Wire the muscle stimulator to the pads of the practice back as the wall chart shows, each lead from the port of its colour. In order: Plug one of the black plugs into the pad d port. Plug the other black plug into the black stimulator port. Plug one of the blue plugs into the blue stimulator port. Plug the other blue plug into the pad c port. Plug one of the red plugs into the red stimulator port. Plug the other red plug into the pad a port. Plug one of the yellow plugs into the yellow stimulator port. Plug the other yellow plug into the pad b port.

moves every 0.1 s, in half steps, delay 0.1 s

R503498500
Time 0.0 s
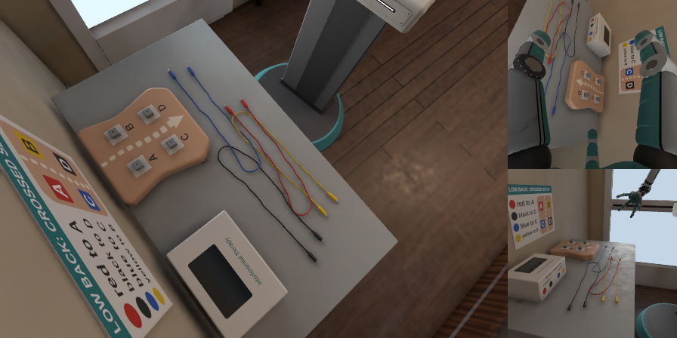C572 R478619410514544411403489479158t500410647i585472647m553573647r447573647l415472647e532513451

Ri502499499l498499499
Ri510497495l490497495
Ri519494489l481494489
Ri518494489l482494489
Ri516495489l484495489
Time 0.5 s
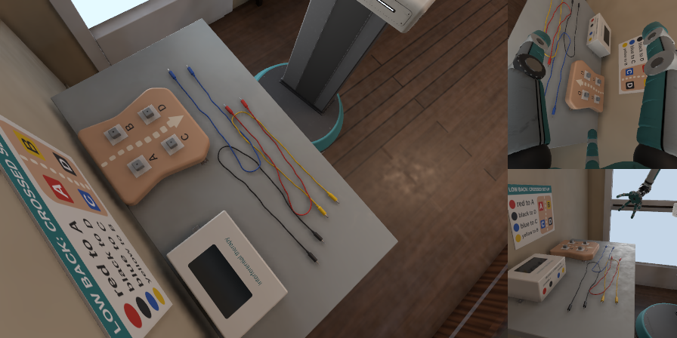C572 R478619411514544411403489479158t500410647i598468640m553573647r447573647l402468640e532513451

Ri512496491l488496491
Ri507498494l493498494
Ri504499496l496499496
hold
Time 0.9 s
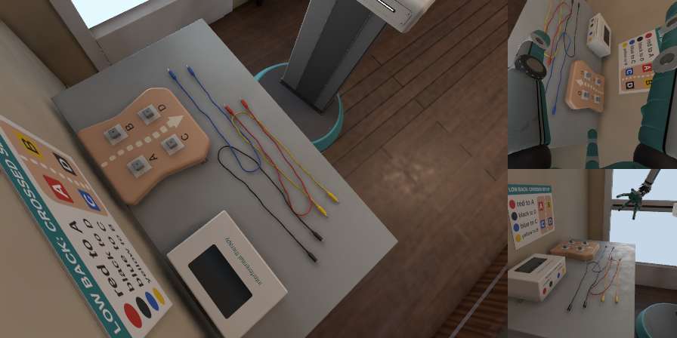C572 R478619411514544411403489479158t500410647i611464631m553573647r447573647l389464631e532513451

B501505500
B504518500
B508533500
B512544501
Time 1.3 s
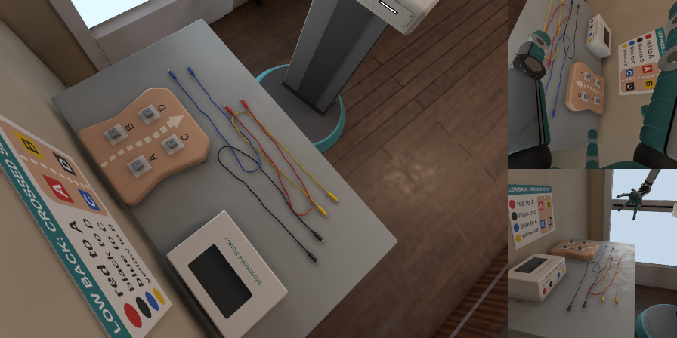C572 R481619408514543411403490479158t500410647i612464629m553573647r447573647l388464629e535513448

B513547501
B511542501
B508531500
R496500508 B503515500
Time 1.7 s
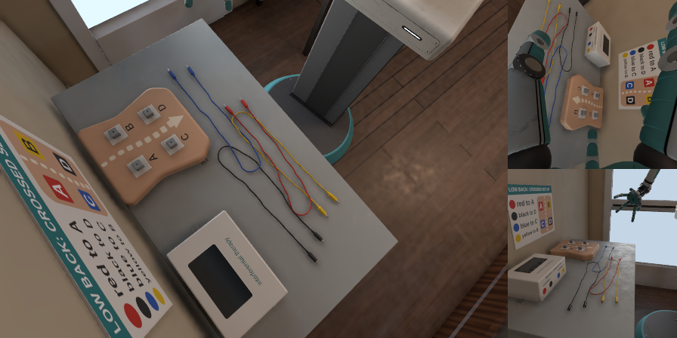C572 R493619389514544411403489479158t500410647i612464629m553573647r447573647l388464629e546513432

hold
hold
hold
hold
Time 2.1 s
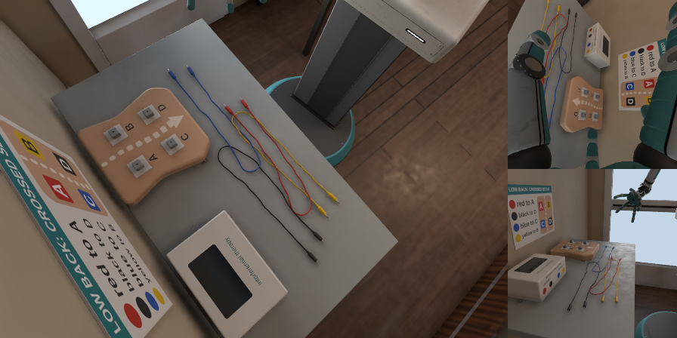C572 R494619389514544411403489479158t500410647i612464629m553573647r447573647l387464629e548513429

hold
hold
hold
hold
R509504486502502499500t500503500m498498500r502498500
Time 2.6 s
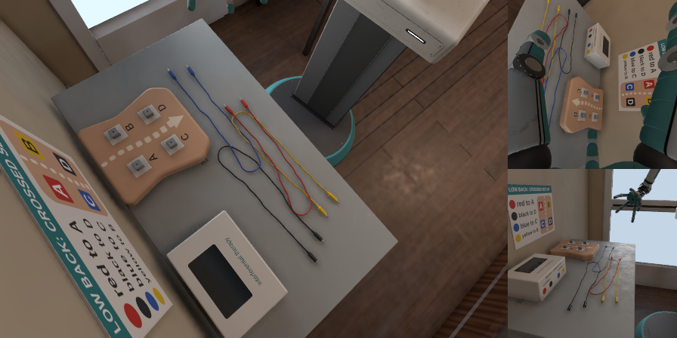C572 R494619389514544411403489479158t500410647i612464629m553573647r447573647l387464629e548513429

R518512467506506498500t500506500m496495500r504495500
R529518444512510496500t500509500m495493500r505493500
R539524425517514493500t500510500m494492500r506492500
R546530407521518492500t500510500m494491500r506491500
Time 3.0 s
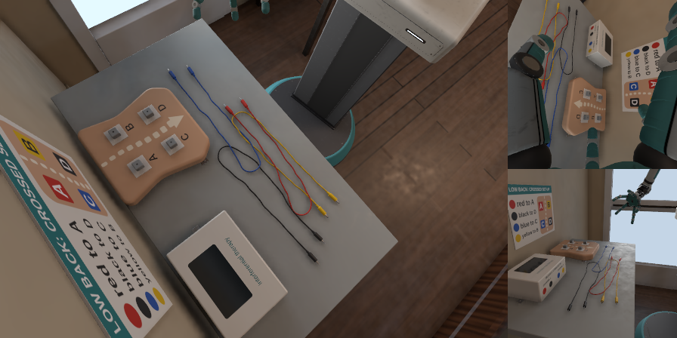C572 R497621382511548413402492483151t500416647i613464629m549568647r451568647l387464629e551510426

R552532398524522492500t500507500m494491500r506491500
R554530394524522492500t500505500m494491500r506491500
R556528393523522491500t500505500m494491500r506491500
R556526393523522491500t500506500m493491500r507491500
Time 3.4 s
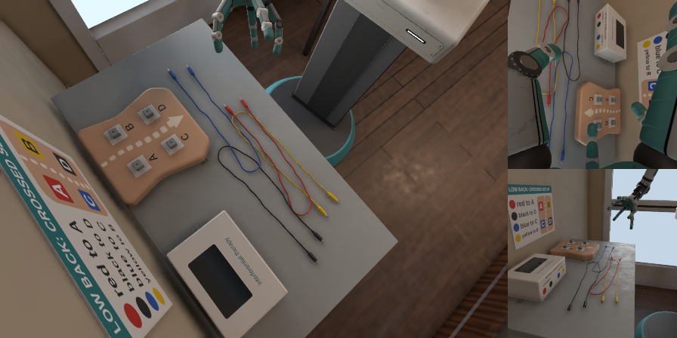C572 R508629360502562421400500497127t500427647i613464629m542557647r458557647l387464629e561504414

R553524392523522491500t500507500m493491500r507491500
R553520392523522491500t500508500m493491500r507491500
R553518390523522491500t500508500m493491500r507491500
R553516392523520491500t500508500m493491500r507491500
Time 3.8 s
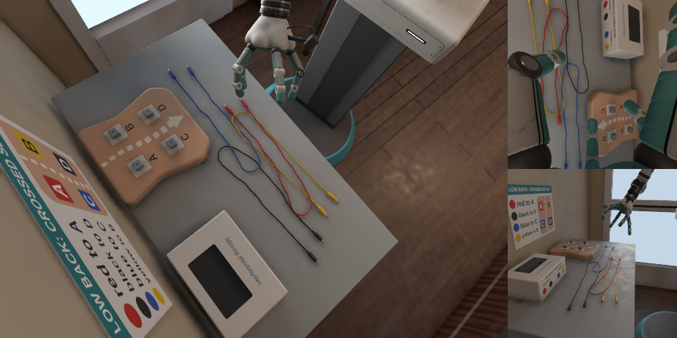C572 R519635337495575434401507514105t500435647i613464629m534547647r466547647l387464629e570502402

R551516396521520492500t500508500m493490500r507490500
R539512415515516494500t500508500m493490500r507490500
R529508437511512495500t500509500m493490500r507490500
R524506451509510496500t500510500m493490500r507490500
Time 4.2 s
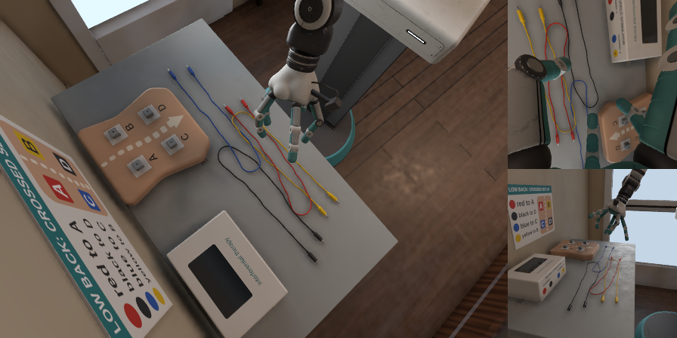C572 R530640315491585448405509530080t500445647i613464629m526536647r474536647l387464629e575503391

R522504452509510496500t500511500m493490500r507490500
R523506454509510496500t500512499m493490499r507490499
R522506455509508496500t500512499m496495499r504495499
R521506458508508494500t500511500m497495500r503495500
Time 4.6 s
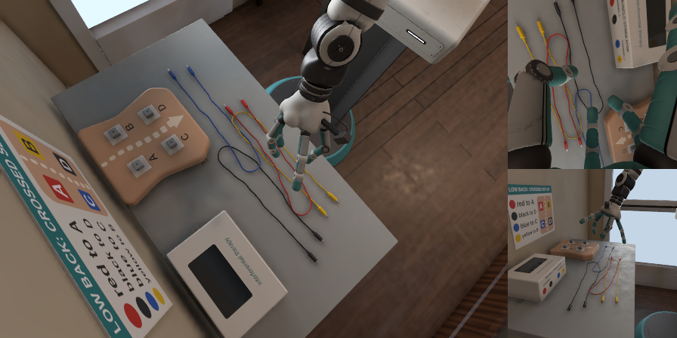C572 R535642304490589456408509538053t500457647i613464629m518524647r482525647l387464629e577505383

R519506459508510494500t500511500
R521506460509510496500t500511500
R523510454509510496500t500507497i500500501m495493497r505493497l500500501
R529516444511512495500t500501500m499500499r501500499
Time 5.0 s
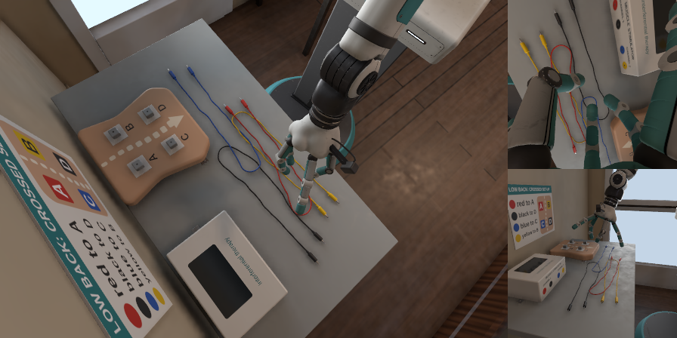C572 R540644295491592463411509544036t500471647i613464629m515520647r485520647l387464629e578508376

R531520438514514495500t500501501m500501500r500501500
R533524429515514494500t500506498i498501502m498497498r502497498l502501502
R539536417519518491500t500499501i499500500m501501501r499501501l501500500
R544550407522522489500t500499500i500500499l500500499
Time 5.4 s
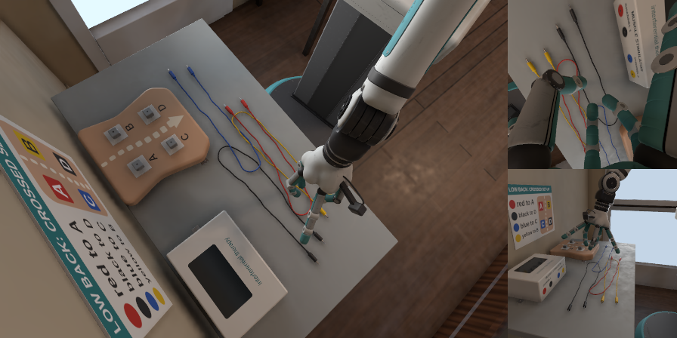C572 R547649281492596474416507553031t500475646i613464630m513518646r487519646l387464630e579516364

R545562406523522491500t500498502i501499499
R541570413521520492500
R537572421517518493500l500500501
R534572431513514493500l499500500
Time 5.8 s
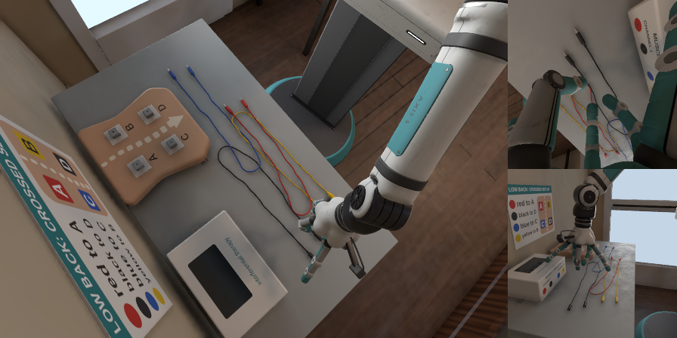C572 R557663261496600493426501567032t500475647i613463629m514519647r486519647l388464629e580537344

R528572443508508494500
R520566456503504498500
R511552475
R506534491497500500500
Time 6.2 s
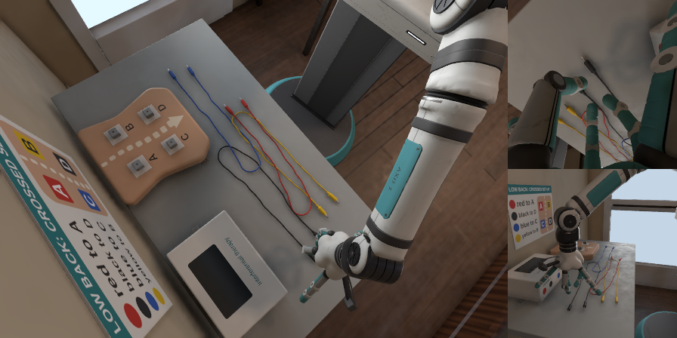C572 R563679248499600502431498573032t500475647i613463629m514519647r486519647l388464630e582563333

R500514500
hold
Rl498499498
R500498503
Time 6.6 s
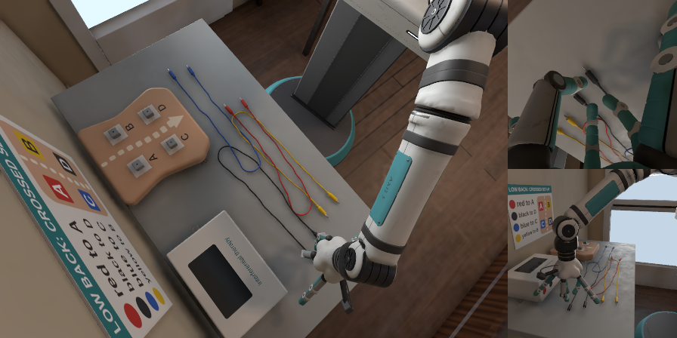C572 R564684247499600501431499573032t500475647i613463629m514519647r486519647l388464631e582567331

hold
Rl500500499
R501496504
R499496506
hold
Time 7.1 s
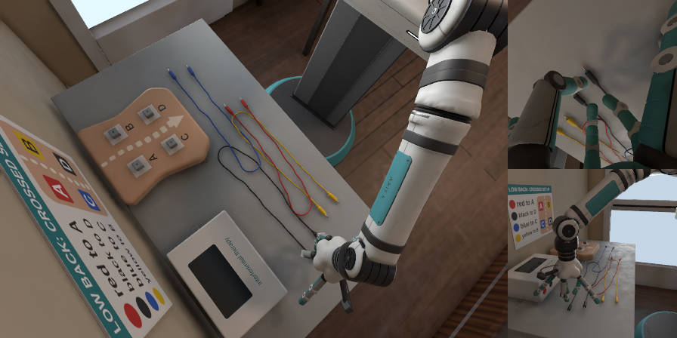C572 R564684247499600501431499573032t500475647i613463629m514519647r486519647l388464629e582567332

R500496503l500500501
hold
Rl500500501
R500502503t500497500m502503500r498503500
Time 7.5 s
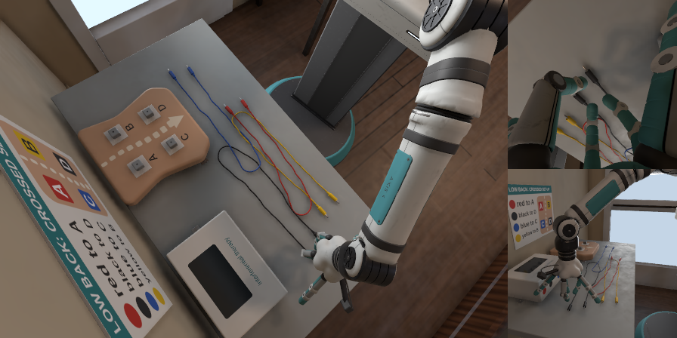C572 R564684247499600501431499573032t500475647i613463629m514519647r486519647l387463629e582567332

R498512504t500494500m504506500r496506500
R498524504500498500500t500491500m506508500r494508500l499500499
R495534504
R497536502500498500500
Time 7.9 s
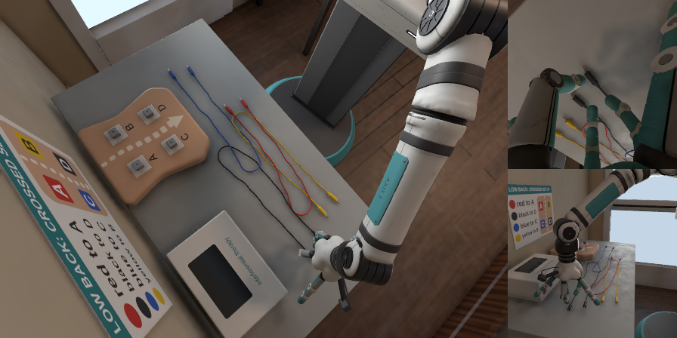C572 R564687247499600501431499572043t500470647i613463629m517524647r483524647l388464630e582569331

R498534504500498500500l498499498
R500524503
R500514503
R500508503l500500499
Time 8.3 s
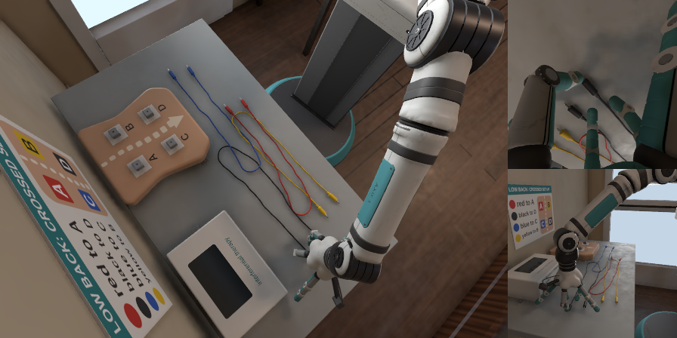C572 R563694247499600501430499571052t500466647i613463629m520527647r480527647l388464630e581576330

R500508503
hold
R501500504
Rl500500501
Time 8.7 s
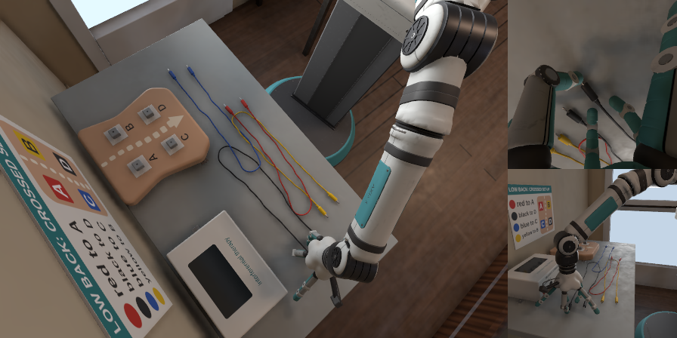C572 R563696247499600501430499571052t500466647i613463629m520527647r480528647l388464629e581578330

hold
Rl500500501
hold
R500498503
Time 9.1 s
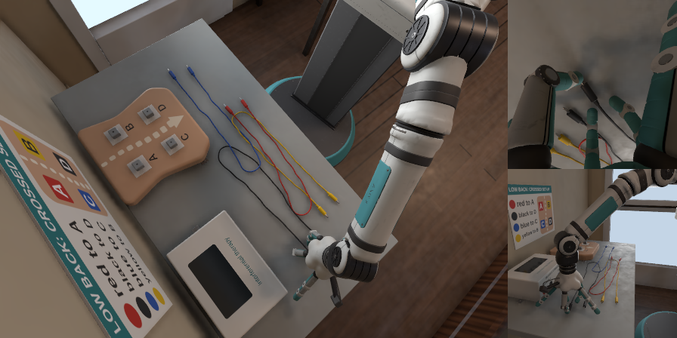C572 R563696247499600501430499571052t500466647i613463629m520527647r480528647l387463629e581577330

R500500503498498501500t500499499l499500499
hold
hold
Rl498499498
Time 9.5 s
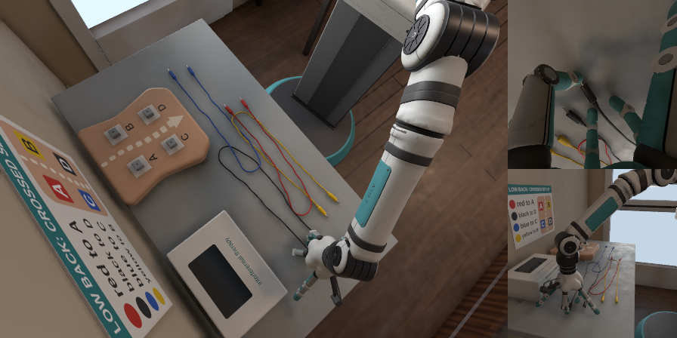C572 R563697247499600501429499571052t500465646i613463629m520527647r480528647l388464630e581577330

hold
Rt500500501
R501498502t500501501l500500499
R501500502
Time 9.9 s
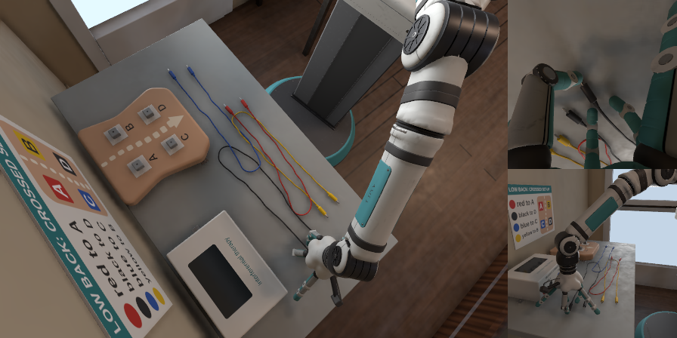C572 R563697247499600501429499571053t500465646i613463629m520527647r480528647l387463629e581577330

hold
R500500503499502498500
Rl500500501
R498498504500500500500
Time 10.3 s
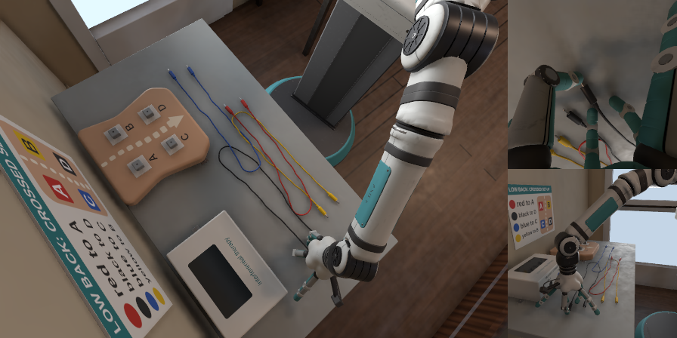C572 R563697247499600500430499571052t500466647i613463629m520527647r480528647l388464629e581577330

Rl500500501
hold
hold
Rm495494501r505494501
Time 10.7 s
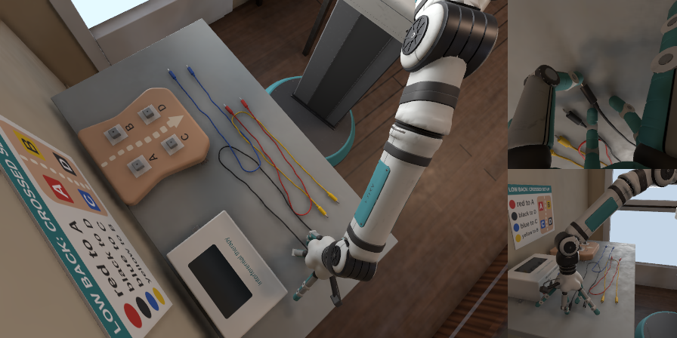C572 R563697247499600500430499571052t500466647i613463629m520527647r480528647l388464630e581577330

Rl499500499
Rm495494501r505494501
Rm496494501r505494501
Rm496493501r504493501
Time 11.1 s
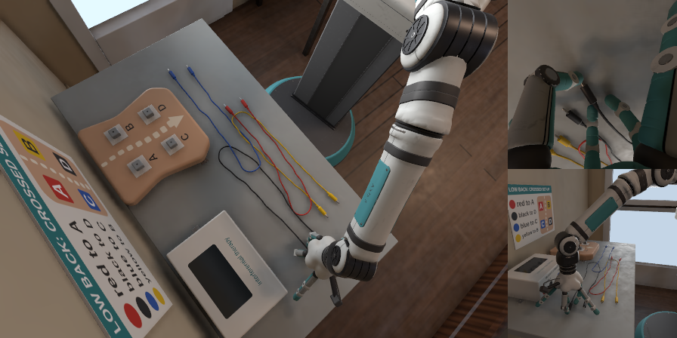C572 R563697247499600500430499571043t500466647i613463629m516522648r484522648l389464631e581577330

Rm496493500r504493500
Rm496493500r504493500
Rm495494500r505494500
Rm495494500r505494500
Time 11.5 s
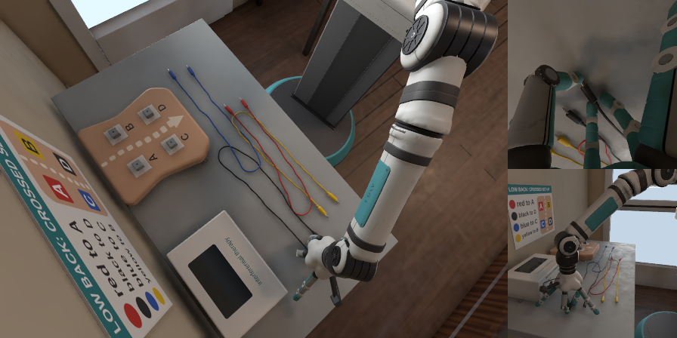C572 R563697247499600501430499571032t500466647i613463629m511515649r488515649l389464631e581578330

Rm495494499r506494499
Rm494494499r506495499
hold
hold
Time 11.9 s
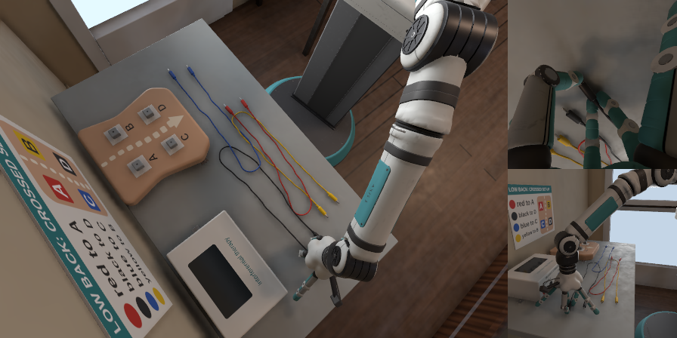C572 R563697247499600500430499571023t500466647i613463629m507510649r492510649l389464631e581577330

Rr504494496
Rm498499499r503495496
hold
Rm499500500r502499498
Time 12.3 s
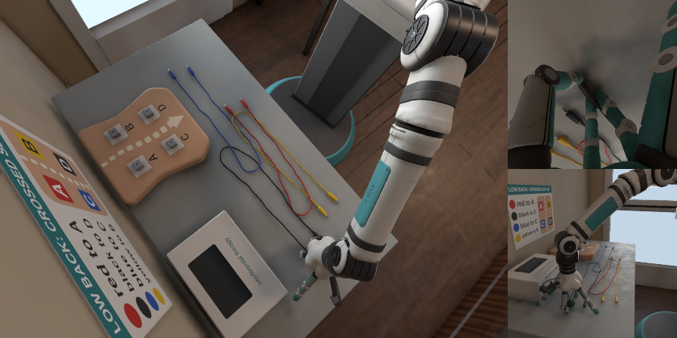C572 R563697247499600500430499571020t500466647i613463629m506508649r493506647l389464631e581577330

R502502503r502500499
R502502503499500498500
R501502504494500492500m500501500
R499504506487500485500m498498499
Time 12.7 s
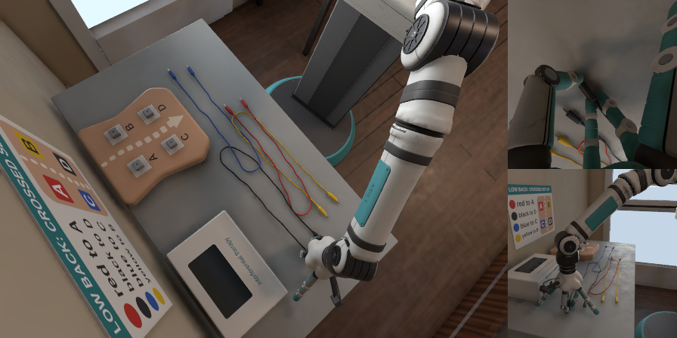C572 R563696247500600499430500571020t500466647i613463629m506509650r493507647l389464631e581577330

R500504507483498483500
R501504509482498481500m498498499
R500504507478500476500
R500504507476500473500
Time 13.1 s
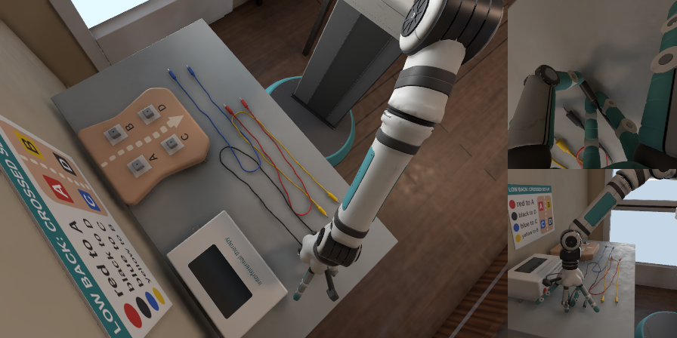C572 R563696247513598487430518569019t500466647i613463629m506507649r493506647l389464631e577571332

R499504508473500473500
R497504510472500471500
R497502507472500471500
R497502507472500471500
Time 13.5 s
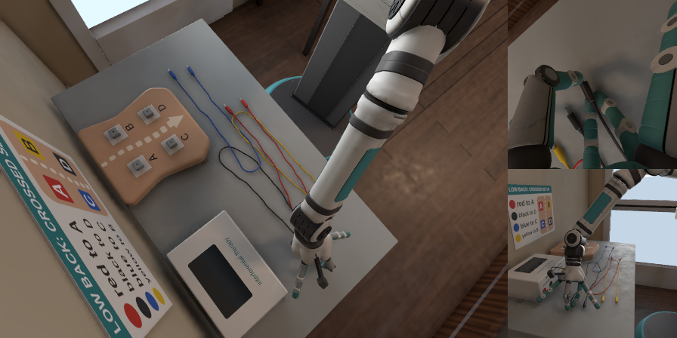C572 R563696248532589468437545563018t500466647i613463629m505505648r493506647l389464631e570568335

R497502507472500471500
R496502505473500473500
R498500504483500483500
hold
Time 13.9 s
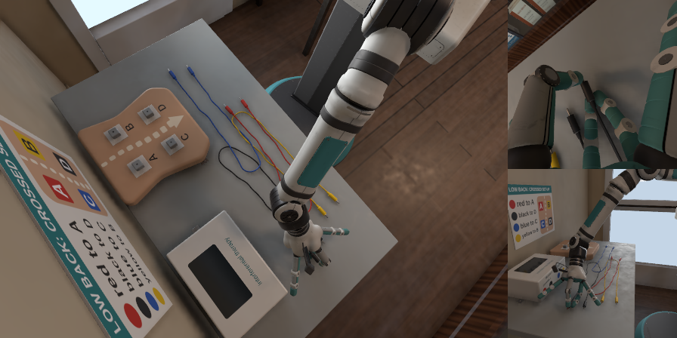C572 R563696248548574453448567553018t500466647i613463629m505505648r493506647l389464631e562572337

R501498502
hold
Rt500513500m499501499
Rt500513501
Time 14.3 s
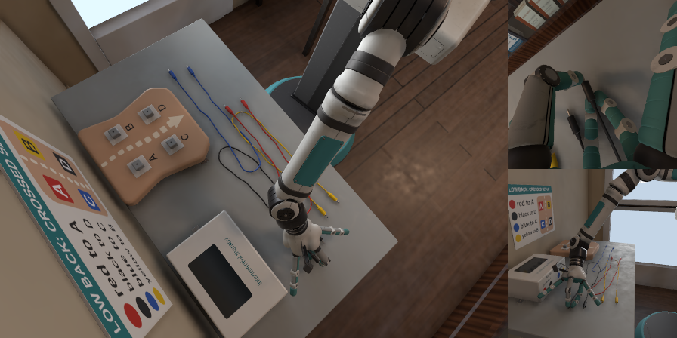C572 R563696248549573452449568552018t500466647i613463629m506506648r493506647l389464631e561573338

Rt500514500m499501498
Rt500509499
Rt500510498
Rt500511497
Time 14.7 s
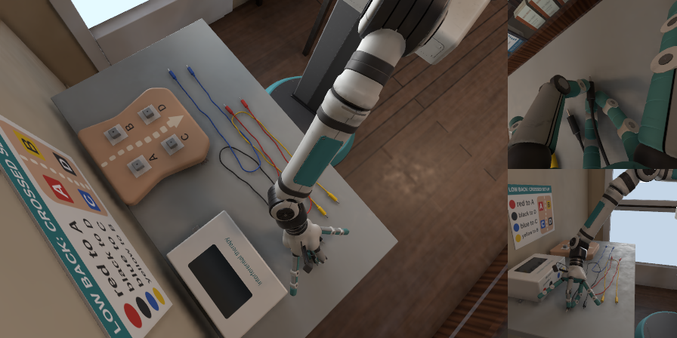C572 R563696248549573452449568552009t500481647i613463629m507507647r493507647l389464631e561573338

Rt500512496
Rm496499499r502499499
Rt500509494m495497498r504498499
Rt500507494m493495497r505496498
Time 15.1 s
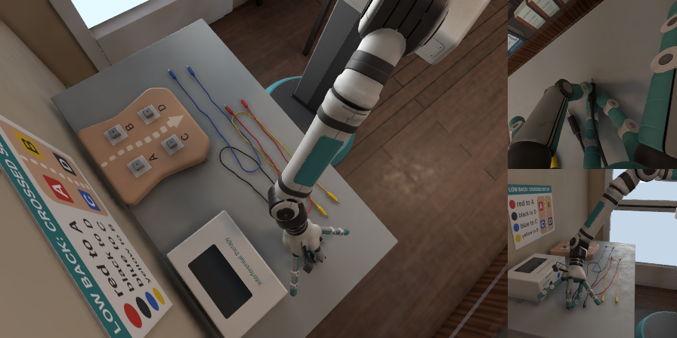C572 R563696248549573452449569552007t500486648i613463629m506508648r494508647l389464631e561573338

Rt500504493m492493496r506495497
Rt500503494m491492495r507494496
Rt500503495m491491494r507494495
hold
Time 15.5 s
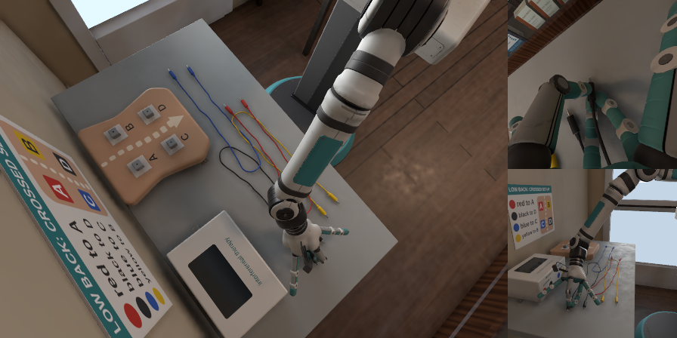C572 R563696248549573452449568552006t500484644i613463629m505507648r494506648l389464631e561573338

Rt500500505m499500499r502501499
Rt500506503
Rt500510501
Rt500509500m498500498
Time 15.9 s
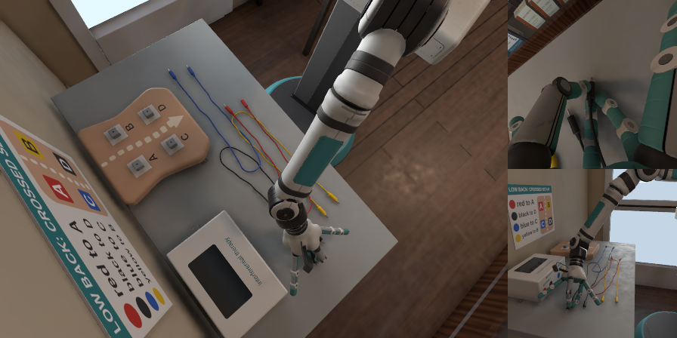C572 R563696248549573452449568552008t500484648i613463629m506507648r493507648l389464631e561573338

Rt500507498m496499497
R500500503t500504497m500501498r500501498l498499497
R499498506500502503500
R499494506t500504496m500500498l497499497
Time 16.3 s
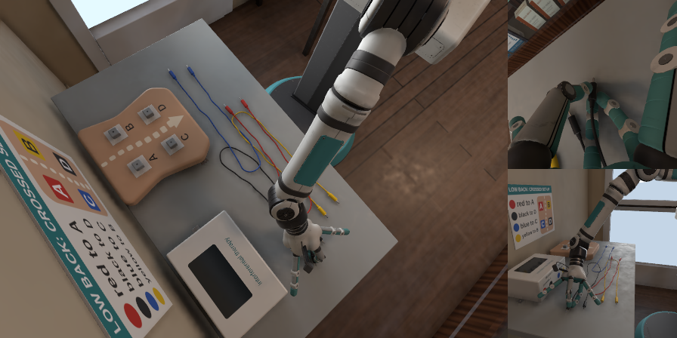C572 R563696248549573452449569552009t500486648i613463629m507509647r493509647l389464631e561573338

R500490503
R500484503t500504497
R500474503m498497498r501498498l498499498
R500470503t500506497i498501502m496494497r503496497l501500501
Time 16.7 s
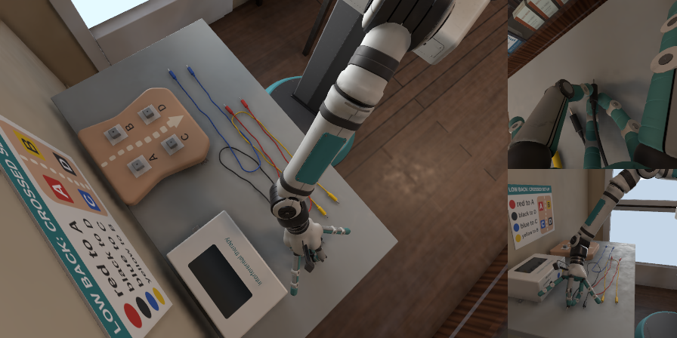C572 R563694248547573451448568552010t500488646i613463629m508512647r493510646l388464630e562570338

R501470502t500507497i494502506r504495497l506502505
R501476502r503496498l508503507
Ri493503506
Ri493503505l506502505
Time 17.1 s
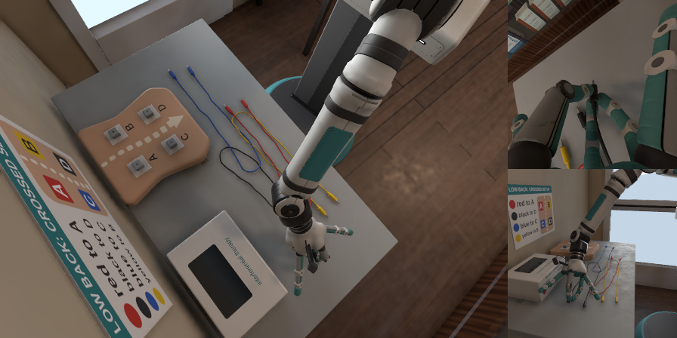C572 R563689248547573451448568552008t500489646i606465635m507511647r493509646l394466635e562565339

R500498503i495502504
hold
R498488504m496493497l502501502
R496472508
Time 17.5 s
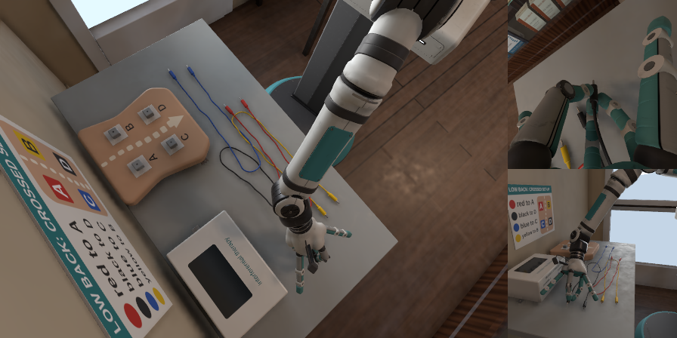C572 R563688248547573451448568552008t500489646i599468640m507511647r493510646l399467639e562565339

R486452518
R471436531504500502500
R457422546508500504500m497494496l501500501
R447414556513498508500
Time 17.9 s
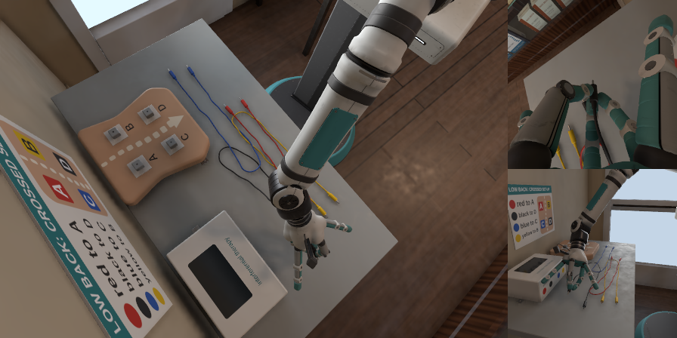C572 R558677253546575452448567553008t500489646i600468640m507511647r493509646l400468640e561556342

R438416565518498511500
R434422570521500512500
R429432576521500512500
R423446581522498514500
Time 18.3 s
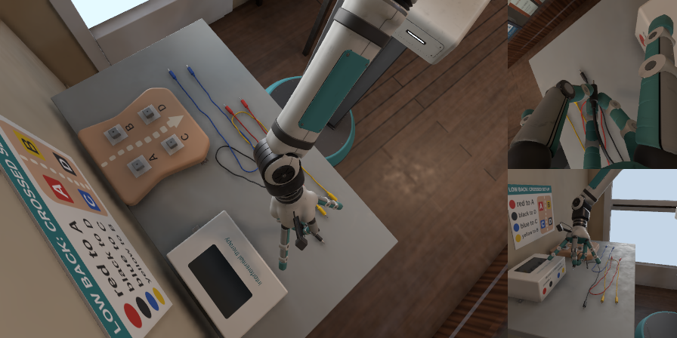C572 R544660267540583462443555561008t500489646i600468640m507511647r493509646l402468642e559539352

R418460584522498514500
R416470585522498514500
R416482588522500514500
R414492589522500514500
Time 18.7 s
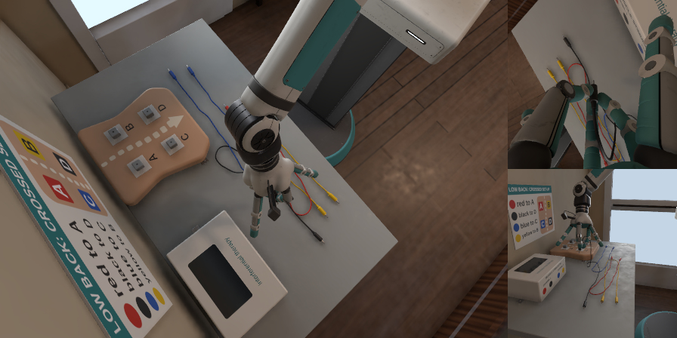C572 R526653285532592476437539568008t500489646i600468640m507511647r493509646l402468642e556531361

R413496591522498514500
R413498591522498516500
R414498589522500516500
R414498589522500514500
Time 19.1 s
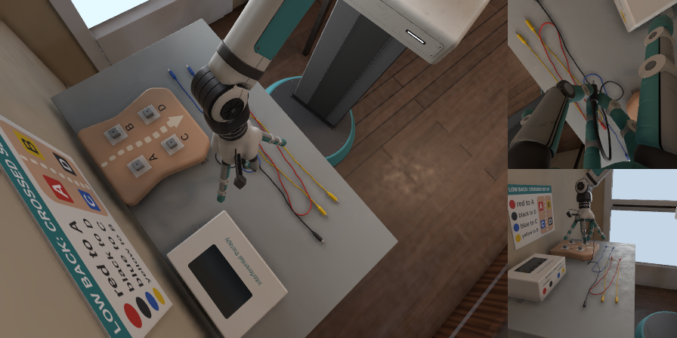C572 R507652304522597491434522572008t500489646i600468640m507511647r493509646l402468642e551529367

R414500589522500514500t500507496i499500500m497493496r503498498l498499499
R414502589523498515500
R415504587522498516500
R416506588521500515500i497501502
